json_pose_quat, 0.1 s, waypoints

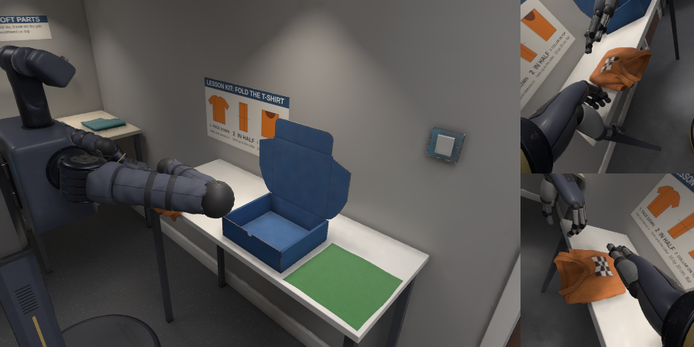R 422 -60 889, 10 11 -99, 71 69 15, 29, tips 55 104 75, 27 143 96, 4 153 102, -18 145 97, -40 123 85. L 387 143 853, 10 -10 -99, -72 68 -14, 46, tips 15 -17 124, 21 -77 125, 4 -78 126, -13 -78 121, -28 -80 110. Base. Camera -173 -1077 1549, 64 63 -44, 71 -71 1
{"right": {"position": [0.422, -0.060, 0.889], "rotation": [0.026, 0.389, 0.918, 0.069], "gripper": 0.029, "thumb": [0.055, 0.104, 0.075], "index": [0.027, 0.143, 0.096], "middle": [0.004, 0.153, 0.102], "ring": [-0.018, 0.145, 0.097], "little": [-0.040, 0.123, 0.085]}, "left": {"position": [0.387, 0.143, 0.853], "rotation": [0.026, -0.393, 0.917, -0.063], "gripper": 0.046, "thumb": [0.015, -0.017, 0.124], "index": [0.021, -0.077, 0.125], "middle": [0.004, -0.078, 0.126], "ring": [-0.013, -0.078, 0.121], "little": [-0.028, -0.080, 0.110]}, "base": [0.000, 0.000, 0.000]}

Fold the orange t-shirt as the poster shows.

{"right": {"position": [0.440, -0.041, 0.874], "rotation": [0.042, 0.379, 0.919, 0.104], "gripper": 0.028}, "left": {"position": [0.382, 0.150, 0.840], "rotation": [0.054, -0.387, 0.911, -0.128], "gripper": 0.051, "thumb": [0.015, -0.013, 0.124], "index": [0.021, -0.079, 0.125], "middle": [0.004, -0.080, 0.126], "ring": [-0.013, -0.080, 0.121], "little": [-0.028, -0.082, 0.110]}, "base": [-0.001, 0.000, 0.000]}
